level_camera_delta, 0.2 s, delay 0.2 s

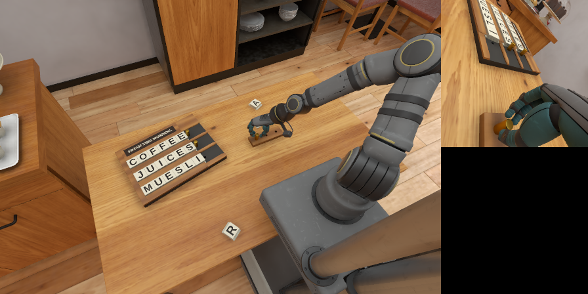R 146 747 547, 0 100 0, -95 0 30, 16, tips 13 25 105, 20 54 105, 6 54 105. Base. Camera 794, 0 84 55, 100 0 0

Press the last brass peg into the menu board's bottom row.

R500502500500500500484t500504500i500494500m500492500 B500500500
